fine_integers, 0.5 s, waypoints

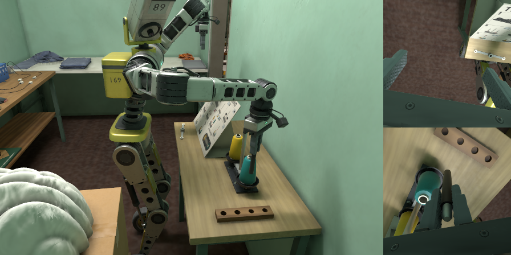R 455 -385 235, 0 0 -100, -67 -75 0, 15. L 314 463 436, 0 0 -100, 0 -100 0, 110. Base. Camera 218 -1150 689, 2 90 -44, 100 -2 2
45496,-38496,23472,-29344,11192,0,1517,31350,46285,43590,-31408,-6,2,11000,0,0,0

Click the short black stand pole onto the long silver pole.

44915,-26785,35402,-29334,11181,79,6,31348,46288,43590,-31408,-11,-1,11000,-2,1,1
